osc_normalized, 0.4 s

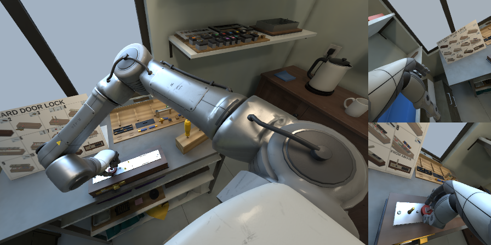R 532 11 83, 1 -1 -100, 69 -72 2, 25, tips 15 30 134, 26 72 135, 7 70 135, -11 47 60. L 405 514 466, 0 0 -100, -100 0 0, 104, tips 9 10 133, 25 -112 135, 7 -113 135, -11 -113 131. Base. Head -39 46. Camera 117 -47 663, 54 -44 -72, -63 -78 0

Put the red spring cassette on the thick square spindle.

[0.002, 0.000, -0.015, 0.000, 0.000, 0.000, 0.81, 0.000, 0.000, 0.000, 0.000, 0.000, 0.000, 0.000, 0.000, 0.000, 0.000, 0.000, 0.000, 0.000, 0.000, 0.000, 0.000, 0.000, 0.000, -1.00, 0.000, 0.000, 0.000, 0.000, 0.000, 0.000, 0.000, 0.000, 0.000, 0.000, 0.000, 0.000, 0.000, 0.000, 0.000, 0.000, 0.000]
